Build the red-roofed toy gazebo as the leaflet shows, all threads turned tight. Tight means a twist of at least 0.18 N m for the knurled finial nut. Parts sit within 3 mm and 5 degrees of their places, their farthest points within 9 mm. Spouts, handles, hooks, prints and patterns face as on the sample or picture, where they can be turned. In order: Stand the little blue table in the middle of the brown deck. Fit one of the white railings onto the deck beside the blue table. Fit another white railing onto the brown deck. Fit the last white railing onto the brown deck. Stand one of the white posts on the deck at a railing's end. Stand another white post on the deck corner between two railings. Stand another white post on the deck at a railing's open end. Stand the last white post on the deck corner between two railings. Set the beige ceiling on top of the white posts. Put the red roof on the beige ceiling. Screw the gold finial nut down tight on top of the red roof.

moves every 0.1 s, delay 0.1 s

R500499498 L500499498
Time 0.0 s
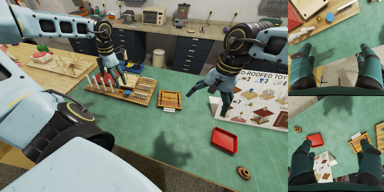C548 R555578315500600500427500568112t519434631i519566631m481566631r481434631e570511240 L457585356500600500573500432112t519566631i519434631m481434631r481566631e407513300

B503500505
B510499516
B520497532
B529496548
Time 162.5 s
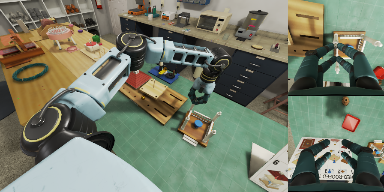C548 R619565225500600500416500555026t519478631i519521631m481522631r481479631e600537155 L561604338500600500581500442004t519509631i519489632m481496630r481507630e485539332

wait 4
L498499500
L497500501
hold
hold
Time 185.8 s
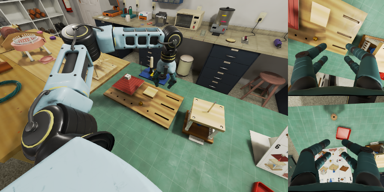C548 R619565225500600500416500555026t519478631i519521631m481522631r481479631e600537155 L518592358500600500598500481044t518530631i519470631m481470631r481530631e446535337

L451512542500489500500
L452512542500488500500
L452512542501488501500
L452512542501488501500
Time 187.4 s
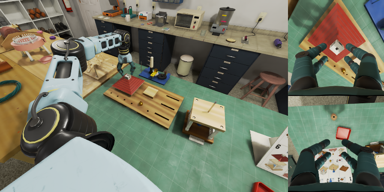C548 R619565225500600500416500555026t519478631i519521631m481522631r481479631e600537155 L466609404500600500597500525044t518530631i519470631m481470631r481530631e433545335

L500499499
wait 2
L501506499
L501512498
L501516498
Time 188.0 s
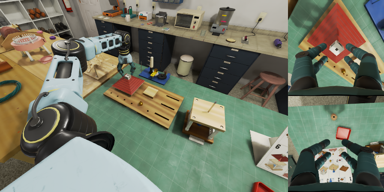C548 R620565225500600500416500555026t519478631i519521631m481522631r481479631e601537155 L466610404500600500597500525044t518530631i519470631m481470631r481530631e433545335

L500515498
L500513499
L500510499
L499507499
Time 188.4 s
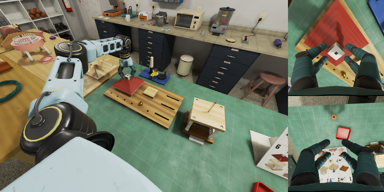C548 R619565225500600500416500555026t519478631i519521631m481522631r481479631e601537155 L467615404500600500597500525044t518530631i519470631m481470631r481530631e433547335

hold
hold
Lt500494500i500505500m500505500r500495500
L500499499
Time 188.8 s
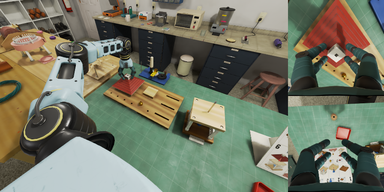C548 R619565225500600500416500555026t519478631i519521631m481522631r481479631e601537155 L467617404500600500597500525044t518530631i519470631m481470631r481530631e434548336

Lt500494500i500505500m500505500r500495500
Lt500494500i500506500m500505500r500495500
Lt500494500i500506500m500505500r500494500
Lt500494500i500506500m500505500
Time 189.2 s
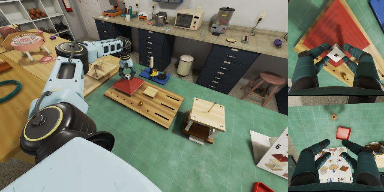C548 R619565225500600500416500555026t519478631i519521631m481522631r481479631e600537155 L467617404500600500597500525030t518523631i519477631m481476631r481524631e434548336

Lt500494500i500506500m500505500r500495500
Lt500494500i500506500m500505500r500494500
Lt500494500i500506500m500505500
Lt500494500i500506500m500505500r500495500
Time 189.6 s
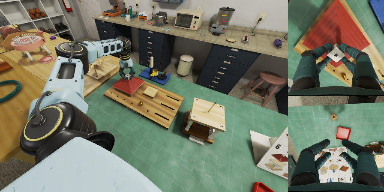C548 R619565225500600500416500555026t519478631i519521631m481522631r481479631e601537155 L467617404500600500597500525016t518515632i519483631m481482631r481518631e434548336

Lt500494500i500506500m500505500r500494500
Lt500499500i500506500m500505500
Lt500497499i500503499m500502499r500498499
Lt500493496i500510495m500509496r500491496
Lt500488494i500516492m500515493r500485493
Lt500487494i500517491m500517492r500483492
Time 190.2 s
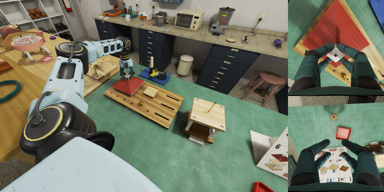C548 R619565225500600500416500555026t519478631i519521631m481522631r481479631e601537155 L467617404500600500597500525008t518511632i519488632m481485631r481514631e434548336

Lt500489495i500516492m500516493
hold
Lt500492497i500513495m500512496r500488495
Lm500512495
hold
Li500513494m500513495
hold
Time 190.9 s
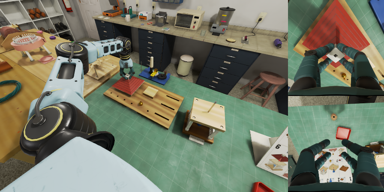C548 R619565225500600500416500555026t519478631i519521631m481522631r481479631e601537155 L467617404500600500597500525005t519510631i519489631m481486631r481513631e434548335

hold
hold
L501498497
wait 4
L500488498
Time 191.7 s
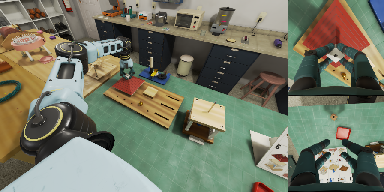C548 R619565225500600500416500555026t519478631i519521631m481522631r481479631e601537155 L467617403500600500597500525005t519510631i519489631m481486631r481513631e434548335

L500477498
L500463498
L500453498i501514493m501514494r501486494
L505444495t499490496i501516492m501516493r501484493
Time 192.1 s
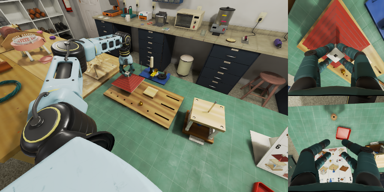C548 R619565225500600500416500555026t519478631i519521631m481522631r481479631e601537155 L467609403500600500597500525005t519510631i519489631m481486631r481513631e432546335

L512440489t499489495i501518491m501518492r501483492
L523444480500500500500t499488495i501519491m501518492r501482492e501481498
L534453472500499500500i501518491m501518492r501482492
L543465465i501518491m501518492r501482491
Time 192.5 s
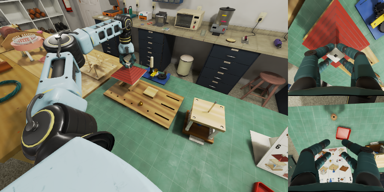C548 R620565225500600500416500555026t519478631i519521631m481522631r481479631e601537155 L472590399500600501597500525004t519509630i519489631m481487630r481512631e432541334

L549476461499498500500
L552483458499498500500
L553486458
L553487457499498500500
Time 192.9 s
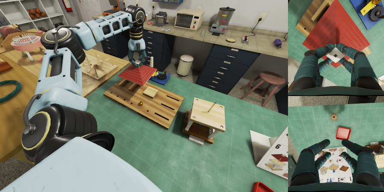C548 R619565225500600500416500555026t519478631i519521631m481522631r481479631e600537155 L488581387500600501596500527004t519509630i519489631m481487630r481512630e433537334

L553487457e522487503
L553487457500498499500e525485503
L553487457500498499500e529486503
L553487457i501519491m501518492r501482492e533486502
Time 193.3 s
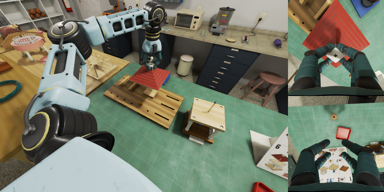C548 R619565225500600500416500555026t519478631i519521631m481522631r481479631e600537155 L507577373500600501596500529004t519509630i519489631m481487630r481512630e439533335

L552488457499498500500i501519491m501518492r501482492e536486501
L553487457499498499500i501519491m501518492r501482492e539485499
L553487457499498499500t499489495i501519490m501518491r501482491
L552487458499498499500i501519490m501518491r501482491
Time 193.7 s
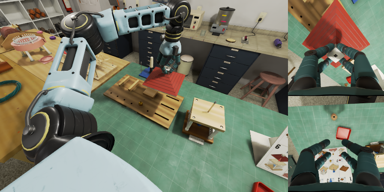C548 R619565225500600500416500555026t519478631i519521631m481522631r481479631e600537155 L525573359500600501595500531004t519509630i519489631m481487630r481512630e451528336

L552488458i501519490m501518491r501482491
L552487458500498499500i501518491m501518492r501482492
L551487458500498500500i501518491m501518492r501482492
L551487458500498499500i501518491m501518492r501482492
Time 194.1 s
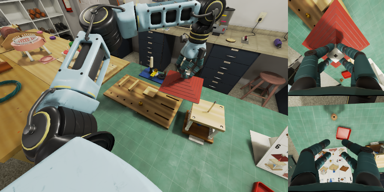C548 R619565225500600500416500555026t519478631i519521631m481522631r481479631e600537155 L543568345500600500594500533004t519509630i519489631m481487630r481512630e466524333

L551487458500498499500i501518491m501518492r501482492
L550487459500498499500i501518491m501518492r501482492e551492473
L548489461i501518491m501518491r501482491
L542493466500499499500i501518491m501518491r501482491
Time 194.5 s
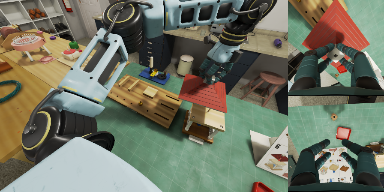C548 R619565225500600500416500555026t519478631i519521631m481522631r481479631e600537155 L561564331500600500593500536004t519509630i519489631m481487630r481512631e483521327

L533499472500499499500i502518491m502518491r502482491
L520507483i502518491m502518492r502482492
L508512492i502518491m502518492r502482492
L500510499i502518491m502518492r502482492
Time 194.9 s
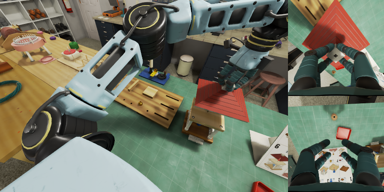C548 R619565225500600500416500555026t519478631i519521631m481522631r481479631e600537156 L573565323500600500593500537004t519509630i519489631m481487630r481512631e496521318

Li502518491m502518492r502482491
L498501500i502518491m502518492r502482491
Li502518491m502518492r502482491
Li502518491m502518492r502482491
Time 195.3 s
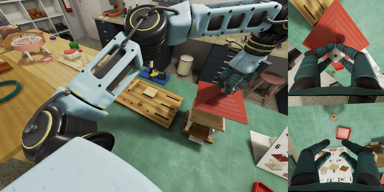C548 R619565225500600500416500555026t519478631i519521631m481522631r481479631e600537155 L573567322500600500593500537004t519509630i519489631m481487630r481512630e497522319

Li502518491m502518492r502482492
Li502518491m502518492r502482492
L497499501i502518491m502518492r502482492
L496500501t499490496i502518491m502518492r502482491
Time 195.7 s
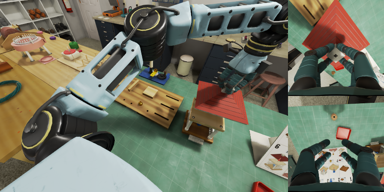C548 R619565225500600500416500555026t519478631i519521631m481522631r481479631e600537156 L573567322500600500593500537004t519509630i519489631m481487630r481512631e496522319

L496500501i502518491m502518492r502481491
L496500501i502518491m502518492r502481491
Li502518491m502518491r502482491
Li502518491m502518491r502482491
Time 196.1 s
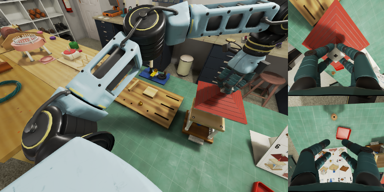C548 R619565225500600500416500555026t519478631i519521631m481522631r481479631e600537156 L572567323500600500593500537004t519509631i519489631m481487630r481512631e496522319

Li502518491m502518491r502482491
Li502518491m502518492r502481491
L498500500i502518491m502518492r502481491
L498506501i502518491m502518492r502481491
L498512502i502518491m502518491r502481491
L497516502i502518491m502518491r502481491
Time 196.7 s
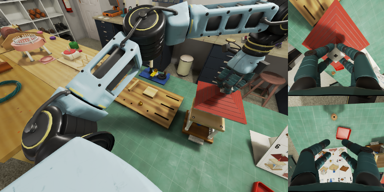C548 R619565225500600500416500555026t519478631i519521631m481522631r481479631e600537156 L572568323500600500593500537004t519510631i519489631m481487630r481512631e496522319

L497515502500500499500i502518491m502518491r502481491
L497512501i502518491m502518492r502481491
L498509501i502518491m502518492r502481491
Li502518491m502518492r502481491
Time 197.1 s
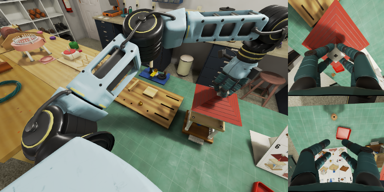C548 R619565225500600500416500555026t519478631i519521631m481522631r481479631e600537155 L572573324501600500593499537004t519510631i519489631m481487630r481512631e495524321

Li502518491m502518491r502481491
Li502518491m502518491r502481491
L498499499i502518491m502518491r502481491
Li502518491m502518492r502481491
Li502518491m502518492r502481491
Li502518491m502518492r502481491
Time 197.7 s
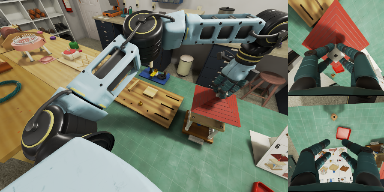C548 R619565225500600500416500555026t519478631i519521631m481522631r481479631e600537156 L572575324501600500593499537004t519510631i519489631m481487630r481512631e495525322

Li502518491m502518492r502481491
Li502518491m502518492r502481491
Li502518491m502518492r502481491
Li503518491m503518492r503481491
Li503518491m503518492r503481491
Li503518491m503518492r503481491
Li503518491m503518492r503481491
Li503518491m503518492r503481491
L498504499i503518491m503518492r503481491
L498512499t498489495i503518491m503518491r503481491
L498520500i503518491m503518491r503481491
L499524500i503518491m503518492r503481491
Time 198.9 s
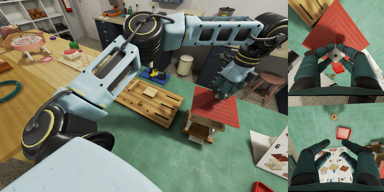C548 R619565225500600500416500555026t519478631i519521631m481522631r481479631e600537156 L572577324501600500593499537004t518510631i519489631m481487630r481512631e495525322

L498525500i503518491m503518492r503481491
L498525500i503518491m503518492r503481491
L498523500i503518491m503518491r503481491
L498521500i503518491m503519491r503481491
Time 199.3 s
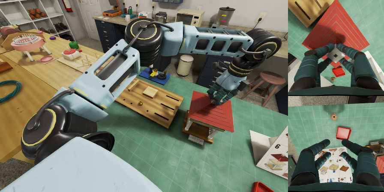C548 R619565225500600500416500555026t519478631i519521631m481522631r481479631e600537156 L572586324501600500593499537004t518510631i519489631m481487630r481512631e495529323

L498517500i503518491m503519491r503481491
L498513500i503518491m503518491r503481491
L498508500i503518491m503518491r503481491
Lt499490496i503517492m503518492r503482492
